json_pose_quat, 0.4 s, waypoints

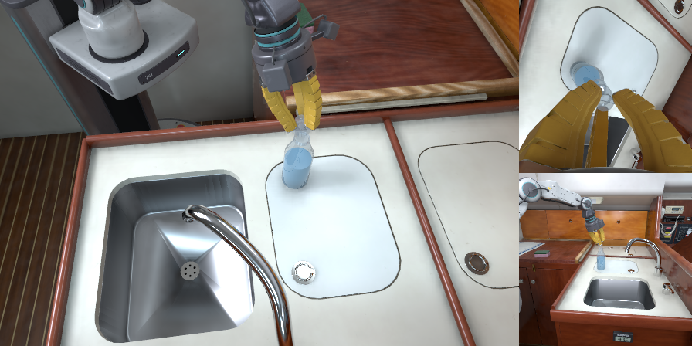R 643 -32 1059, 41 -2 -91, 91 -5 41, 18. Camera 825 -386 1526, -32 42 -85, 78 62 1
{"arm": {"position": [0.643, -0.032, 1.059], "rotation": [0.151, 0.710, 0.673, 0.143], "gripper": 0.018}}

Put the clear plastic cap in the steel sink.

{"arm": {"position": [0.633, -0.061, 1.070], "rotation": [0.191, 0.721, 0.644, 0.170], "gripper": 0.003}}
